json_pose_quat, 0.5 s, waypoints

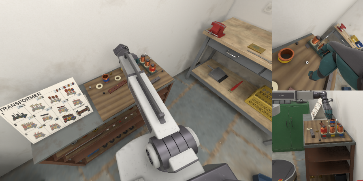R 741 -50 157, 0 -1 -100, 48 -88 1, 70, tips 15 5 122, 21 90 123, 4 90 123, -12 90 119, -28 90 104. Base. Camera 22 149 837, 54 -18 -82, -32 -95 0
{"arm": {"position": [0.741, -0.050, 0.157], "rotation": [0.003, 0.969, 0.246, 0.000], "gripper": 0.070, "thumb": [0.015, 0.005, 0.122], "index": [0.021, 0.090, 0.123], "middle": [0.004, 0.090, 0.123], "ring": [-0.012, 0.090, 0.119], "little": [-0.028, 0.090, 0.104]}, "base": [0.000, 0.000, 0.000]}

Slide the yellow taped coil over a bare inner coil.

{"arm": {"position": [0.828, -0.001, 0.131], "rotation": [0.001, 0.959, 0.283, 0.002], "middle": [0.004, 0.090, 0.122]}}
